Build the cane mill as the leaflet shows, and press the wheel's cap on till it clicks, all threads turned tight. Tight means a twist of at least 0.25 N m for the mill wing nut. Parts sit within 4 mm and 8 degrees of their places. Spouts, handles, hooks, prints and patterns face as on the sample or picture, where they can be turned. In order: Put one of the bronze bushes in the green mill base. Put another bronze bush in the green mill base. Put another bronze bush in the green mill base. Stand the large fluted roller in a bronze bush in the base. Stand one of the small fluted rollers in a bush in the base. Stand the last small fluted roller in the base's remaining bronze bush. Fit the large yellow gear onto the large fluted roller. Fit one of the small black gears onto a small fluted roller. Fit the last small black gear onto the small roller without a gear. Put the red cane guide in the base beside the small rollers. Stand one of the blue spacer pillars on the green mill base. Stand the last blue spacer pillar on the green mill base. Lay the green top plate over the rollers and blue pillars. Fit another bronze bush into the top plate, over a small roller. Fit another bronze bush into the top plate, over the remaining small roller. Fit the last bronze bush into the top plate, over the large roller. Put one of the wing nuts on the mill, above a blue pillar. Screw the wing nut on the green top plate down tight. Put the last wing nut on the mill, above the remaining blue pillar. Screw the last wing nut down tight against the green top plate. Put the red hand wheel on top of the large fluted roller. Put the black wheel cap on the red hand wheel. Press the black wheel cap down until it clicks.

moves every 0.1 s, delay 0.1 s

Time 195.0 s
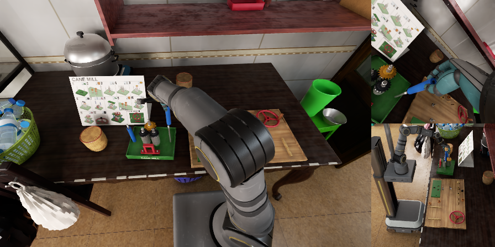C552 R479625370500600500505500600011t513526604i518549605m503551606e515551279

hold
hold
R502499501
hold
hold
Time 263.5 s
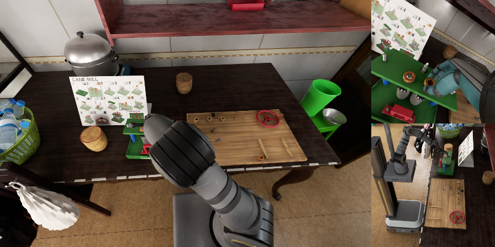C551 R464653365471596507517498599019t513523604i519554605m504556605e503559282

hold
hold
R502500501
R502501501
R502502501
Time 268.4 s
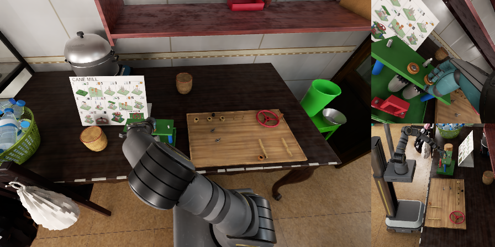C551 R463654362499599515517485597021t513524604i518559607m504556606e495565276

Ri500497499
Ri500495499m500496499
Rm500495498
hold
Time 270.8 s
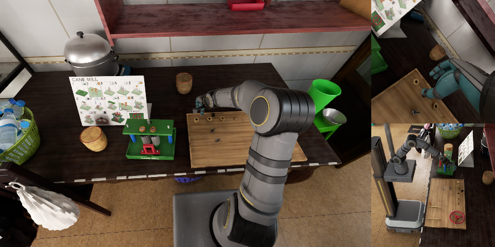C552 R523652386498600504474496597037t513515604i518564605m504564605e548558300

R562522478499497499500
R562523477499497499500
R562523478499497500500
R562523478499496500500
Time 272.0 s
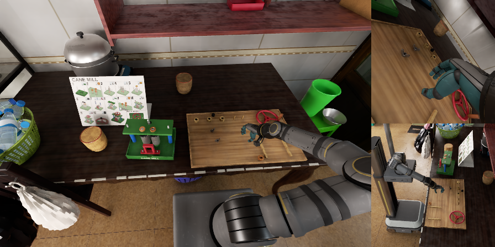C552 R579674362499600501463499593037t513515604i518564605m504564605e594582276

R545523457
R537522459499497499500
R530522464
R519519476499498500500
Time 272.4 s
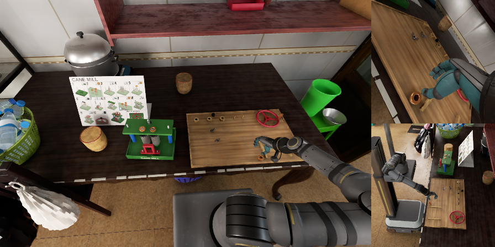C552 R595683346500600501459499591037t513515604i518564606m504564605e599594258

R511514487
R504508495
hold
hold
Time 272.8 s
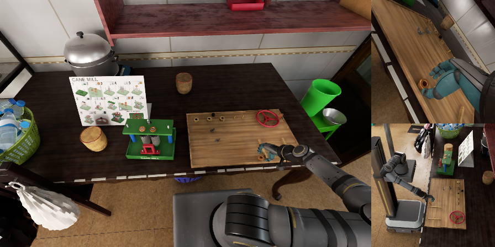C552 R598686343499600500458500591037t513515604i518564605m504564605e600597256

hold
hold
hold
R499500501
hold
hold
R499500500
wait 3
R499503502
R499507504
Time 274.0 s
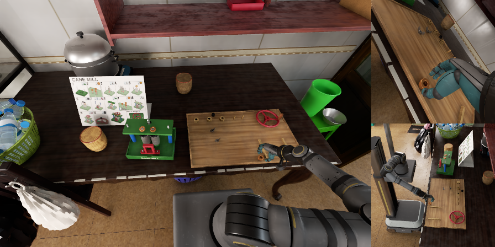C552 R597687343500600500458500591037t513515604i518564605m504564605e600597256

R499512504501500499500
R499515504
R499515502
R499512501500500500500
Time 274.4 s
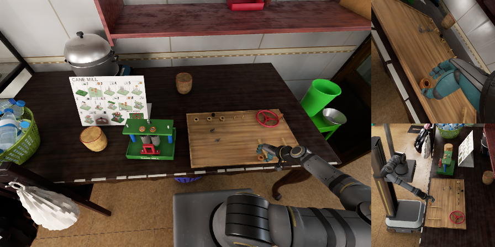C552 R597690344500600501458500591037t513515604i518564605m504564605e600599257

R499507501
hold
R500501501
hold
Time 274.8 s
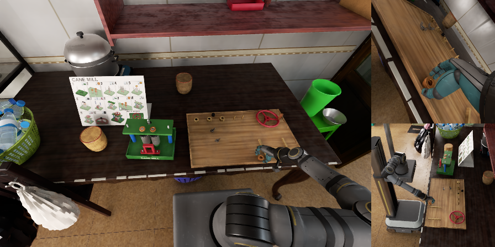C552 R597693344500600501458499591037t513515604i518564605m504564605e601601258

hold
Rt500505501i500494500m500495500
hold
Rt500505500m500495500
Rt500505500i500494500m500495500
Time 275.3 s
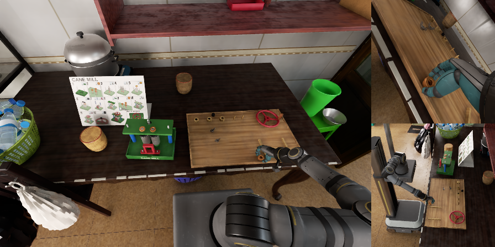C552 R597693344500600501458499591029t513518605i518559606m504560605e601601258

Rt500505500i500494500m500495500
Ri500494500m500495500
Rt500501500i500498500m500499500
Rt500509498i499494498m500498499
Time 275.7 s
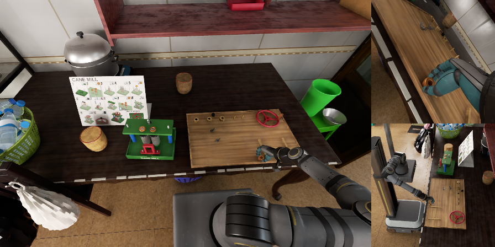C552 R597693344500600501458499591023t513520605i518555606m504556606e601601258

Rt501517495i499490497m500496498
Rt502522492i499487495m500494497
Rt502521493
Rt502521493i499485495m500492497
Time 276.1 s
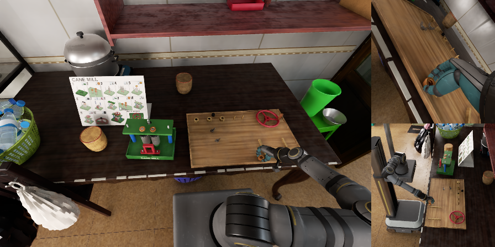C552 R597693344500600501458499591019t513523604i518554605m503556605e601601258

hold
hold
R500497500
R499493501
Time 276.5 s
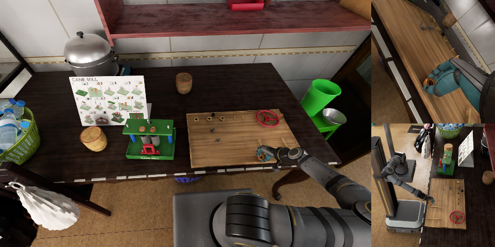C552 R597693344500600501458499591019t513523604i517554605m503556605e601601258

R494487506
R487482513
R476479524500501500500
R466477533
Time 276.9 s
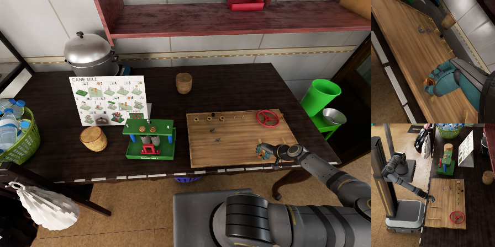C552 R595689346500600501458500591019t513523604i517554605m503556605e600598259

R458477539500502500500
R452476541500502500500t500520493i500486495
R448476539500503500500
R444475536
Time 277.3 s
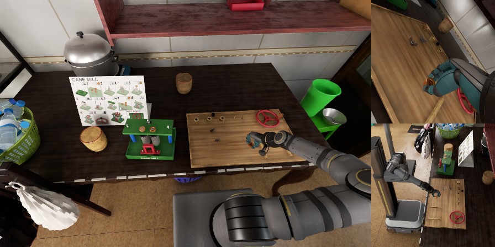C552 R579680360500600500460500592019t513523604i517554605m503556605e595585276

R442475533500502500500
R441475531500502500500
R441475529501503500500
R440475526
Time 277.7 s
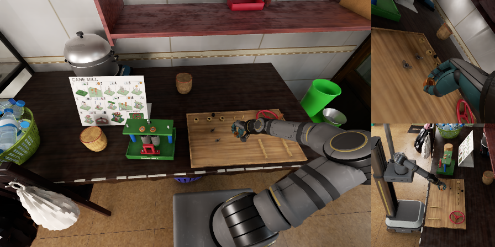C552 R560672371501600500463500593019t512523604i518553605m503556605e582573290

R439475524501503501500
R438475523
R437475520500502500500
R436476517500502500500
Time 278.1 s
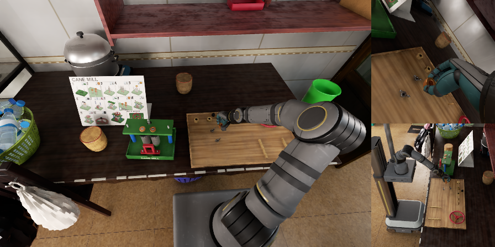C552 R542665378500600501465499594019t512523604i518553605m503556605e570566297

R435476513500503500500
R434477509500503500500
R434477507500503500500
R433478505
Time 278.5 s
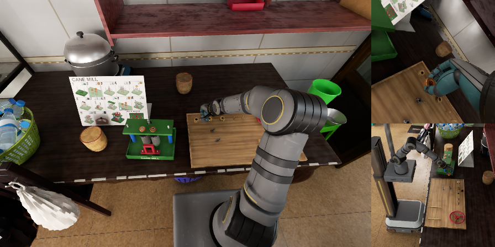C552 R518657382500600500469500595019t512523604i518553605m503556605e545558302

R432479501501502500500
R432480497501503500500
R432482492501503500500
R432483490500503500500e458500488
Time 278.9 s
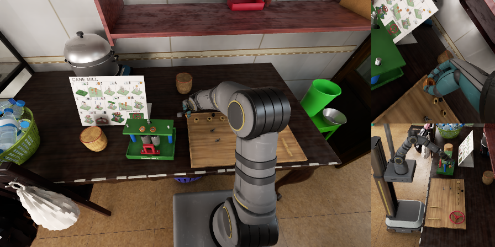C552 R499651382500600501472499596019t512523604i518553605m503556605e532557300

R431484489500502500500
R432485489500503500500
R432485489500503500500t503520493
R433487489500503500500
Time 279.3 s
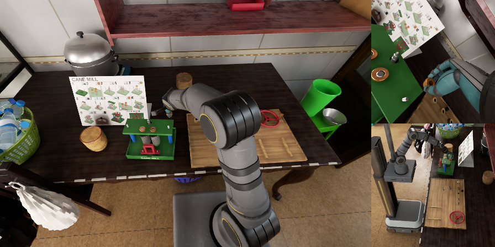C552 R473645379500600500475500597019t512523604i518553605m503556605e516558296

R440492490500502500500
R450498492500502500500
R467502495
R481505497
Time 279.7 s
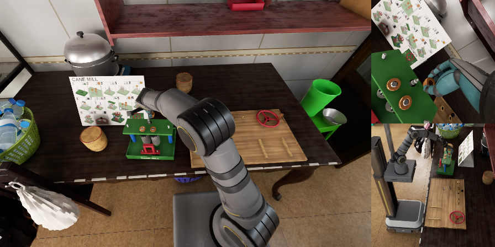C551 R460642376501600500477500597019t513523604i518554605m503556605e512560296

hold
hold
hold
R501499501500500501500
hold
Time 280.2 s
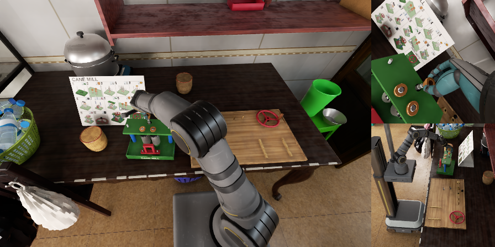C551 R457643376501600500477500597019t513523604i518554605m503556605e510561296

hold
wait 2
Rt501520493m501492497
hold
hold
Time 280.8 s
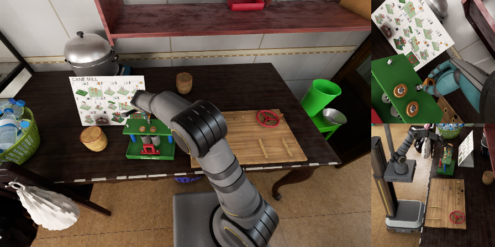C551 R457643376500600500477500597019t513523604i518554605m503556605e510561296

hold
hold
R502499499
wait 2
R502500500
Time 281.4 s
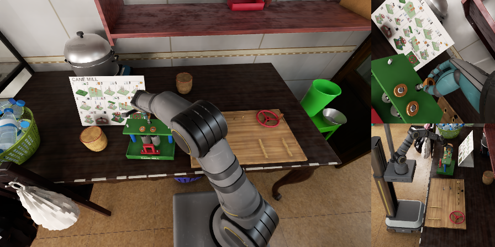C551 R458643376500600500477500597019t513523604i518554605m503556605e510561296

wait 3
R501500501
R500501501
R500503502501500499500
R500504501
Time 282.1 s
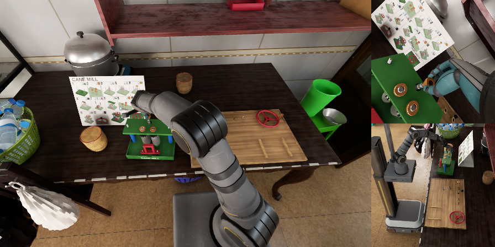C551 R458643376500600500477500597019t513523604i518554605m503556605e510561296

R501505501
R501506501
R501506501
R501507500
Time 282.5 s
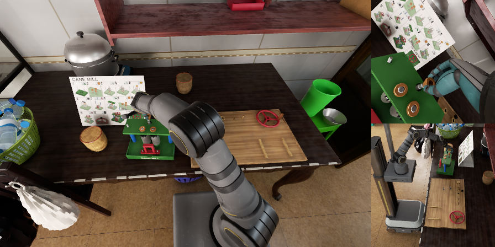C551 R458645376501600501477499597019t513523604i518554605m503556605e509562296

R501506500
R501507500
R501506500
R501506500
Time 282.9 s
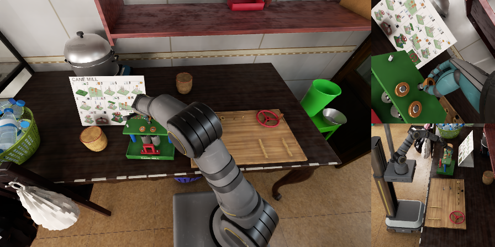C551 R458648376501600501477499597019t513523604i518554605m503556605e508563296

R501506500
R502507501
R502507501
R502507501
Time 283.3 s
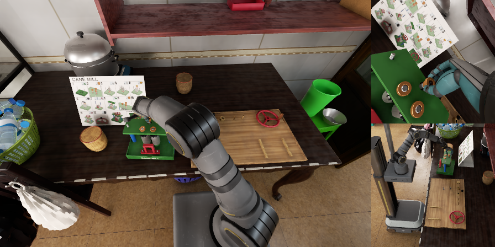C551 R458650376501600501477499597019t513523604i518554605m503556605e507564297

R501506500
R501505500
R501504500
hold
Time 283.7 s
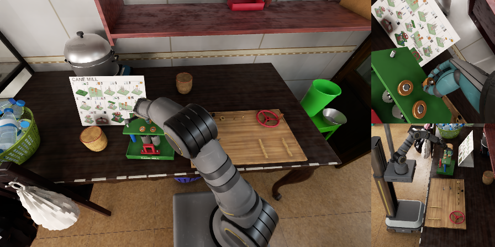C551 R458652376501600501477499597019t513523604i518554605m503556605e506565297

hold
hold
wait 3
R502500500
R502501500
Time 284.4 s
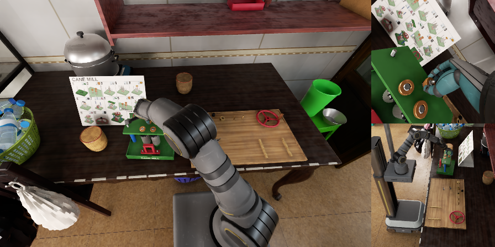C551 R458653376501600501477499597019t513523604i518554605m503556605e506565297

R502502500499500500500
R502503501498500500500
R501504502496500501500
R502505503494500501500
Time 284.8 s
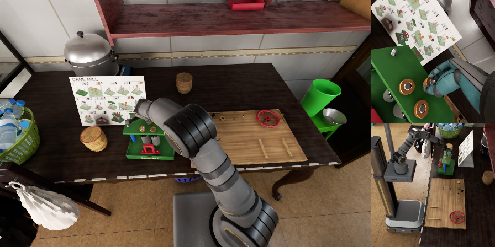C551 R458654376501600500477500597019t513523604i518554605m503556605e506565298

R502506503494500501500
R502506503495500500500
hold
R501503501
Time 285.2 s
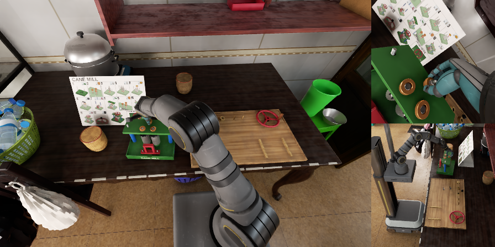C551 R458655377500600494477506597019t513523604i518553605m503555605e508567301

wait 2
Rt500511497i500493498m501496499
R502501501t500501500i500500501m500500501
Rt500499500i500501500m500501500
R502500500t500499500i500502500m500502500
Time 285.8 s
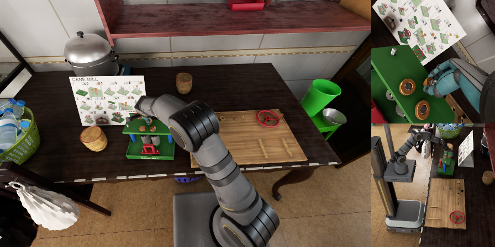C552 R453657377500600493478506597020t513522604i518554605m503556605e504569302

R502495500501500500500t500498499i500502499m500502499
R501490499503500500500t500498500i500503500m500503500
R501486498505500500500t500497500i499506500m500504500
R501486498505500500500t500497500i500505500
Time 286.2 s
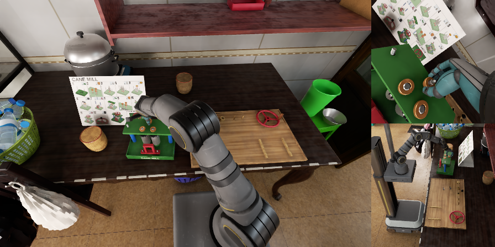C551 R458654377501600494477506597026t513519604i518556605m503558605e509566301

R500489498504500500500t500499500
Ri500501500
hold
hold
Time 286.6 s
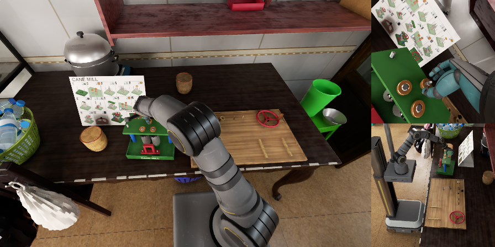C551 R458651376501600499477501597032t513517604i518561605m503561605e508564298

hold
R503500499505500502500t500505500i500495500m500495500
R504501497509500504500t500510500m500490500
R503501496509500504500i500495500m500495500
R502501497t500504500i500494500m500495500
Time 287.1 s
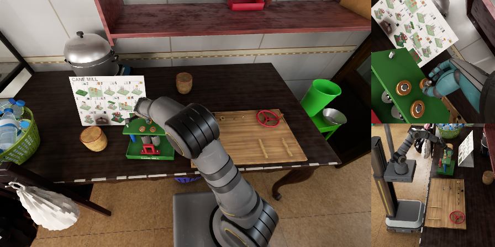C552 R454652376499600504478496597024t513521604i518558605m503557605e502565295

R501501499t500503500i500495500m500497500
R502502500t500503499i500497499m500498500
R501503501498500500500t501515495i500490496m500494498
R501504502497500500500t500501500i500498500m500499500
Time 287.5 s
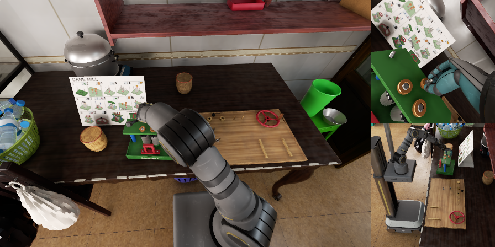C551 R458652375497600508478491597012t513527604i518552605m503552605e504563293

R501505503494500500500t500506498i500495499m500498499
R502508503493500501500t500499500i500498500
R502510503t500502499i500496499
R502513502t500503499m500499500
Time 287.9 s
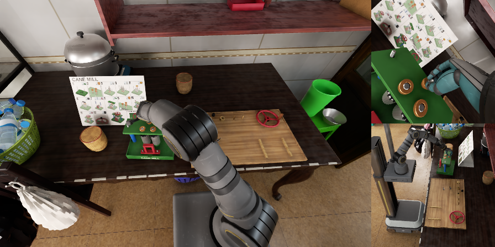C551 R458653376497600503478496597006t513531603i518550605m503550604e507564296

R502516500498500500500t500505499i499496499
R502518500t500507499i499496499
R502516500t500507498i499496499
Rt500507498i500494498m500499500
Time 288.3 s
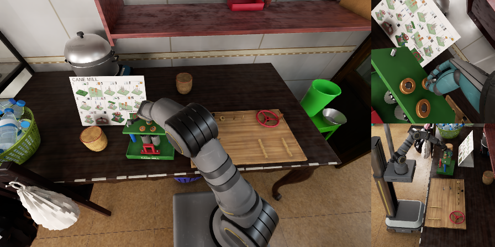C552 R453656376495600501478498598005t513531603i518549604m503549603e502567298

R502510501t500508498i500493498m500498500
R502505501500500499500
R502500499504501498500i499494498
R502496498508501499500t500506498i499495498
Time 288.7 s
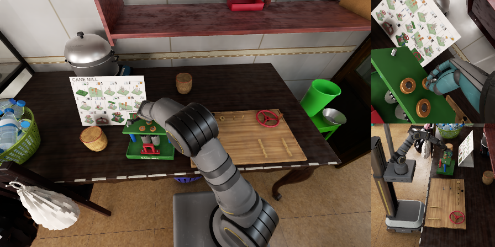C552 R454657376495600501477498597004t513532603i518548605m503549604e503567298

R502495498t500503499i499497499m501499500
R502495499505500500500t500501500i500499500
Rt500499501m501499500
Rt499498501i499500500
